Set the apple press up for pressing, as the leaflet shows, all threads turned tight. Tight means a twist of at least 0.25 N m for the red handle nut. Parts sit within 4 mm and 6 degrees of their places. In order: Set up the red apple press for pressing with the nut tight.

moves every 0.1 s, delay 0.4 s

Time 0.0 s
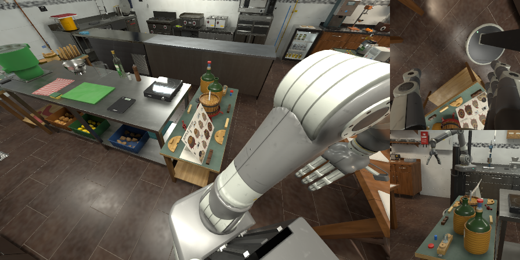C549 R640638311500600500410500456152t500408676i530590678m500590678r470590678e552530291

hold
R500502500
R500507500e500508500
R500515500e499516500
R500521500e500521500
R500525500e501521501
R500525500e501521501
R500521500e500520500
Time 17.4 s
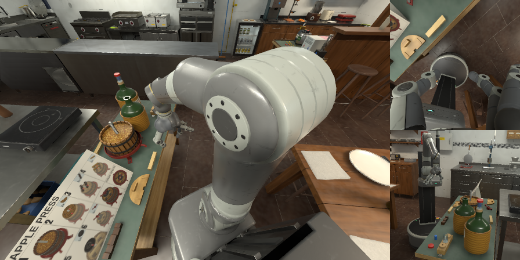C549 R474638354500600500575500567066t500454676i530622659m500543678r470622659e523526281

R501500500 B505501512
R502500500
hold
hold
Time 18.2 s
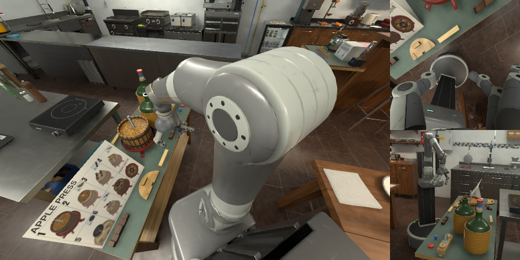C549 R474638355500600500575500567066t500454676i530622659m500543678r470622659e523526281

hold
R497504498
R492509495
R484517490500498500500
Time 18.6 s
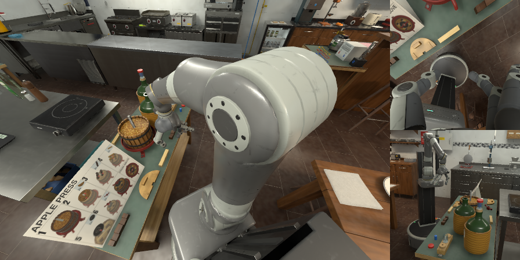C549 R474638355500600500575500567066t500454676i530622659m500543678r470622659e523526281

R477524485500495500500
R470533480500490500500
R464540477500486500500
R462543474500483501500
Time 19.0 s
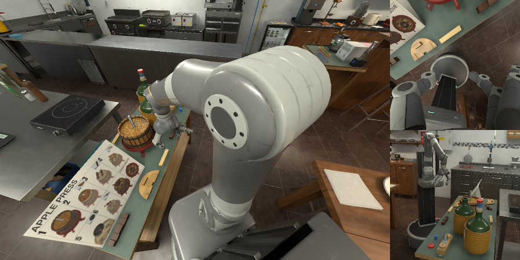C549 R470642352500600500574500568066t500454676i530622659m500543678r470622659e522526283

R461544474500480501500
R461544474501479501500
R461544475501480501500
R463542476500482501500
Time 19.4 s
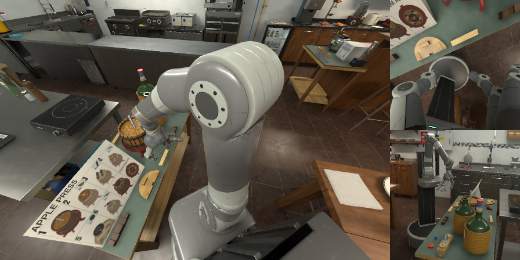C549 R458657344501600499562500578066t500454676i530622659m500543678r470622659e518527291

R467539478500486501500
R473534482500491501500
R479527487500495502500
R487518492
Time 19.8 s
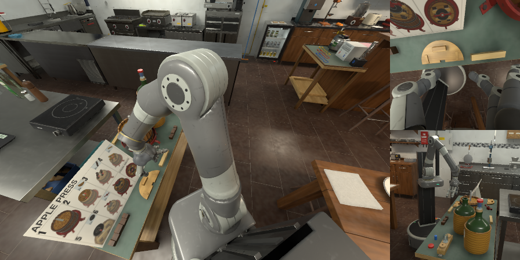C549 R439678331501600500533500595066t500454676i530622659m500543678r470622659e500536309

R493511496
R498505499
hold
hold
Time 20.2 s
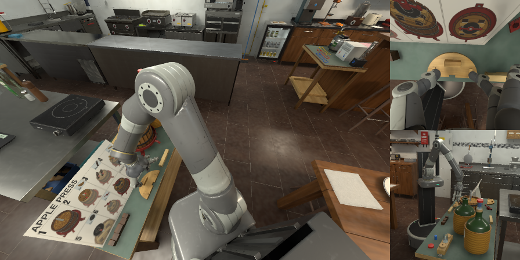C549 R430691325500600500524500597066t500454676i530622659m500543678r470622659e488543315

hold
hold
hold
hold
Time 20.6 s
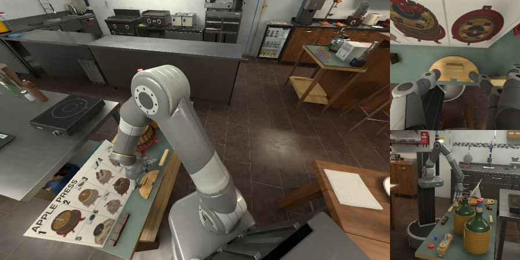C549 R429692325500600500524500597066t500454676i530622659m500543678r470622659e487544315

R500500501
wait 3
R500504499
R500509499
R499514499
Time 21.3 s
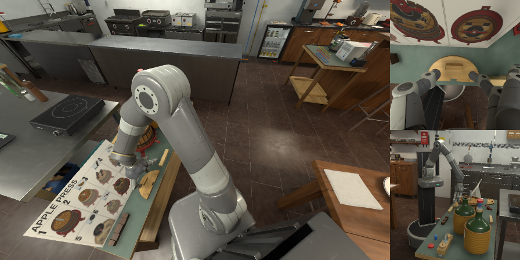C549 R429692325500600500524500597066t500454676i530622659m500543678r470622659e487544315

R499516500t500504500i500502498m500496500r500502498
R500515500501499499500t500512500m500488500
R501511500t500512500m500488500
R501506500500500500500t500502500m500496500
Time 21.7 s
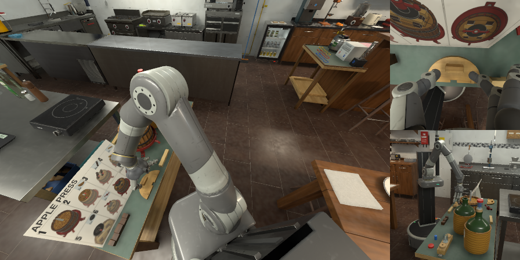C549 R429696325500600500524500597066t500454676i530622659m500543678r470622659e485545316

Rt500510498i500501499m500485496r500501499
R500500500t500519495i500497502m500471490r500497502
Rt500527491i500494505m500462484r500494505
Rt500525492i500493505m500464486r500493505
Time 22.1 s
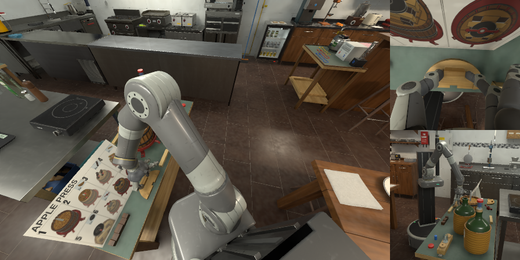C549 R429701325501600500523500597047t500463676i530621660m500534678r470621660e481548317

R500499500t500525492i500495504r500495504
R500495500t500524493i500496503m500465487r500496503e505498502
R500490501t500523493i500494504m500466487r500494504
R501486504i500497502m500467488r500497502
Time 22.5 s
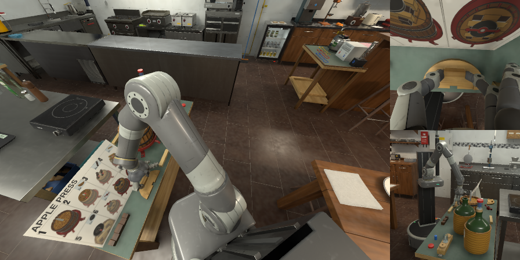C549 R429701325500600500523500597043t500465675i530615666m500531677r470615666e481548317

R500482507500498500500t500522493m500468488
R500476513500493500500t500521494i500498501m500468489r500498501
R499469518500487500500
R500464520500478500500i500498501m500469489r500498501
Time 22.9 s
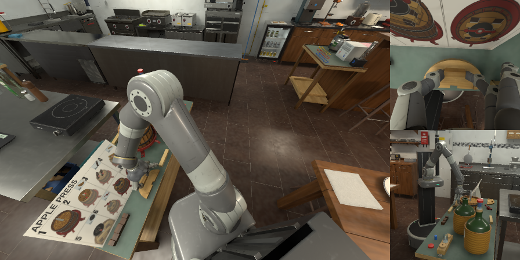C549 R429697325500600500523500597043t500465675i530608671m500531677r470608671e484547317

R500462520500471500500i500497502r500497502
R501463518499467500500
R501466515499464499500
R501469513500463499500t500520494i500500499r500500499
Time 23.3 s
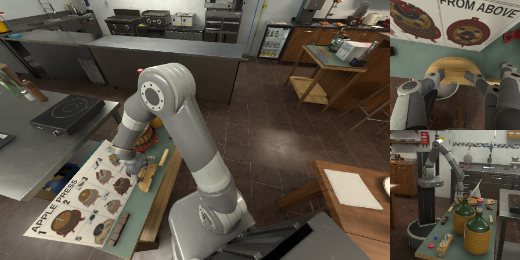C549 R429684332500600501503499600043t500465675i530605672m500532677r470605672e493542317

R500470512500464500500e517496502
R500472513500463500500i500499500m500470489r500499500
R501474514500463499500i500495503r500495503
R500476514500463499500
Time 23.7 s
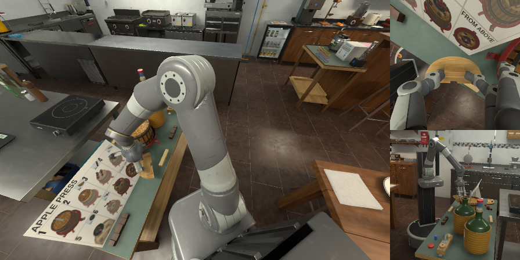C549 R429669339500600500451500587043t500465675i530603673m500532677r470603673e503538317

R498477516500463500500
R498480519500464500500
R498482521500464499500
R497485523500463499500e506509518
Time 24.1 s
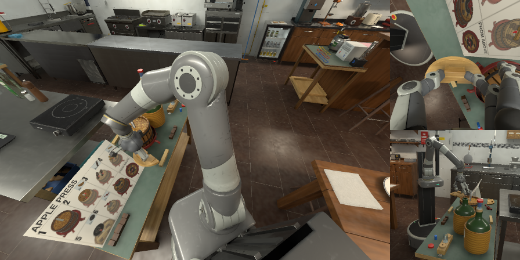C549 R429657345500600500412500548043t500465675i530599675m500532677r470599675e509537318

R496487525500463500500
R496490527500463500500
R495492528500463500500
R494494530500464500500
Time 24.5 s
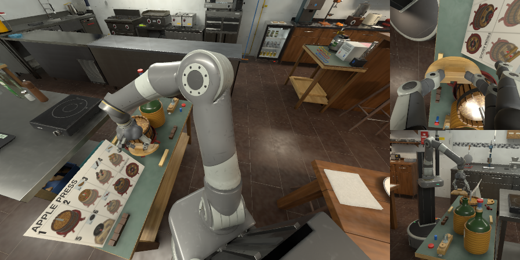C549 R428649354500600500400500493043t500465675i530598676m500532677r470598676e512539323

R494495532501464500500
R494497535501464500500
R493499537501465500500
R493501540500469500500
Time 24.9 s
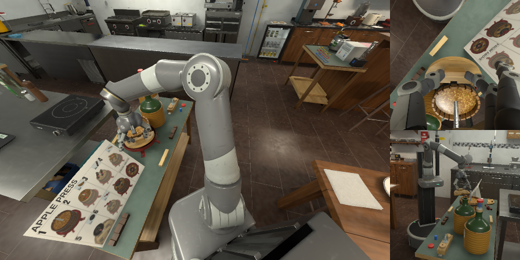C549 R426645367500600499419500441043t500465675i530598676m500532677r470598676e513545332

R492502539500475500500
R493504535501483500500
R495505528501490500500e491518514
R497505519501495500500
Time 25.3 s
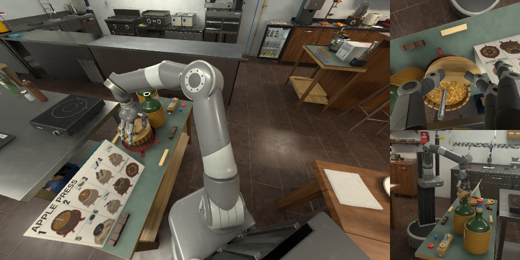C549 R423645383500600499460499408043t500465675i530598676m500532677r470598676e510554342

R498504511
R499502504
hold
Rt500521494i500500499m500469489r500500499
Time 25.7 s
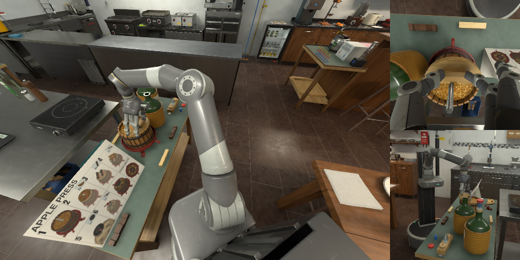C549 R420647396500600499477499403043t500465675i530598676m500531677r470598676e505562348

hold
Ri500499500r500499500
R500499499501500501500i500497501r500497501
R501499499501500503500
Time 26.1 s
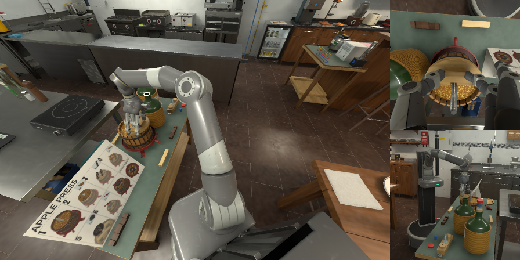C549 R420648397500600500477500403043t500465675i530597676m500531677r470597676e505563349

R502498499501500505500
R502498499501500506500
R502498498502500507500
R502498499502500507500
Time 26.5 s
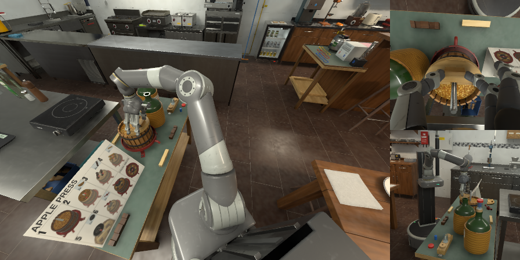C549 R420647397498600500477500403043t500465675i530595676m500531677r470595676e507562349

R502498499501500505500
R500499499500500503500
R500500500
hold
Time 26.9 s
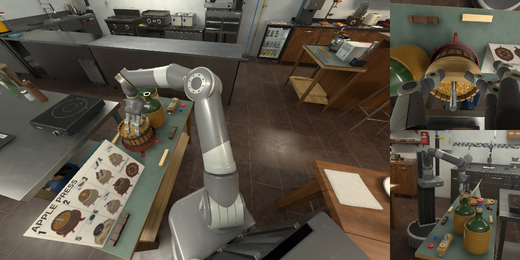C549 R421647396488599503477500403043t500465675i530595676m500531677r470595676e514559348

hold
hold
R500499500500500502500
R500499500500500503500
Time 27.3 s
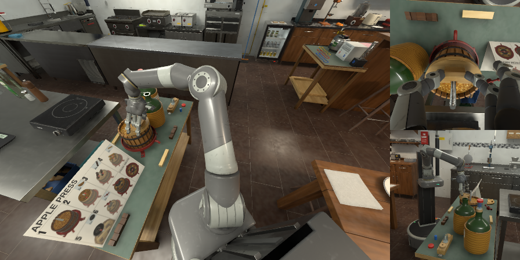C549 R421647396486599503477500403043t500465675i530595676m500531677r470595676e516559348

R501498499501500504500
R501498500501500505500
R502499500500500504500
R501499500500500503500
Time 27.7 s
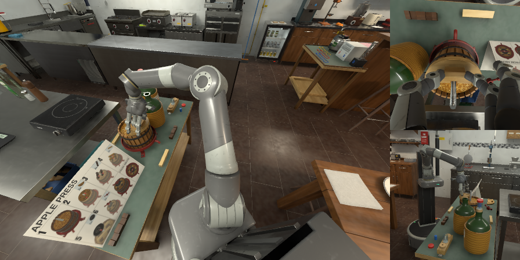C549 R421647396483599503477499403043t500465675i530595676m500531677r470595676e517559348

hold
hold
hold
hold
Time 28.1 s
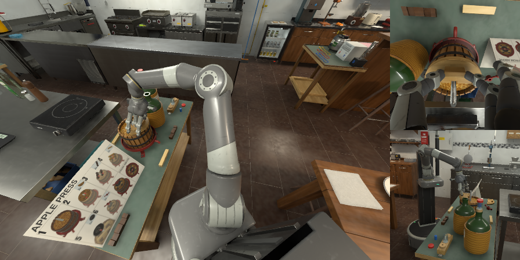C549 R421647396478597504477498403043t500465675i530595676m500531677r470595676e521558348

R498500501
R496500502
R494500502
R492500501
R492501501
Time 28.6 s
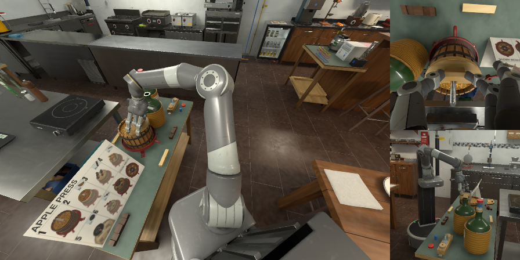C549 R421646396478597504477498403043t500465675i530595676m500531677r470595676e522558348

R495504502
R497506501501499501500
R499507500
R501508500
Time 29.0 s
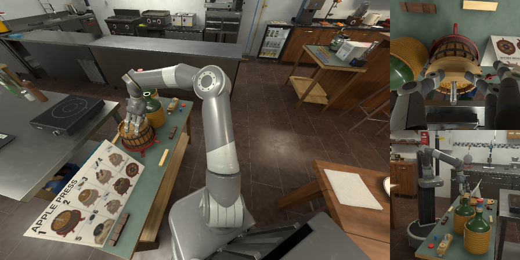C549 R418647397478597504477498403043t500465675i530595676m500531677r470595676e518559349

R501510500
R500509500
R500508500
R500506500
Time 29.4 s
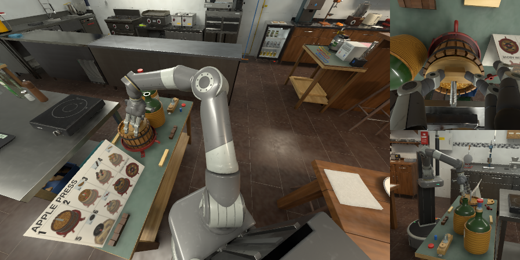C549 R417650397477597504478499402043t500465675i530595676m500531677r470595676e518561350

R500504500
hold
hold
Rt500516496m500477493
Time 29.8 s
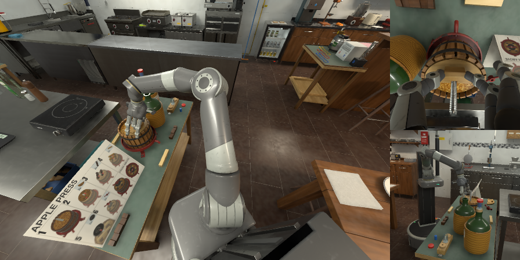C549 R417654397477597504478499402043t500465675i530595676m500531677r470595676e518562351

R500499500t500505499m500492498
Rt500499500m500501500
R500498500t500498500m500502500
R501494500t500497500m500502500
R500488500t500496500m500503500
R499477499t500496500i500514493m500505500r500514493
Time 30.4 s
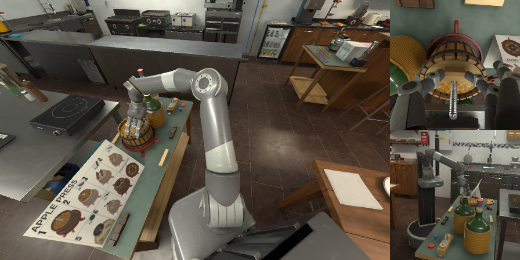C549 R417655397477597504478499402046t500464676i530595676m500533678r470595676e518562351

R497468497i500517491r500517491e500492493
R493463490i500517490r500517490
R486463483i500516489r500516489
R474467474i500513490r500513490
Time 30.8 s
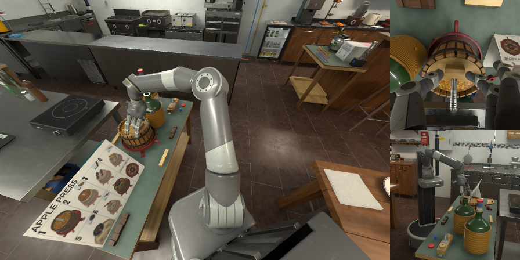C549 R417651397477597504478499402052t500461676i530595676m500536678r470595676e518561351

R465474467i500509493r500509493
R458484463i500505496r500505496
R454492462
R451500462e465508496
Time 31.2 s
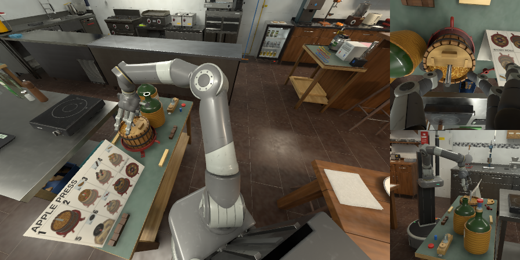C549 R410633390477597504478499402057t500459676i530620661m500539678r470620661e514555345

R450506463
R451511464
R451513464501499501500t500495500m500504500
R452517464
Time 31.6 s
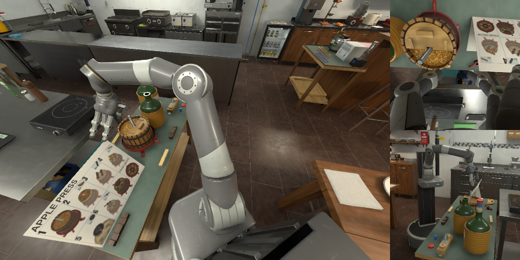C549 R393628376477597504478499403057t500459676i530625657m500539678r470625657e504554341

R454521465
R455524465
R457526464501499502500e464524488
R460530463e466525488
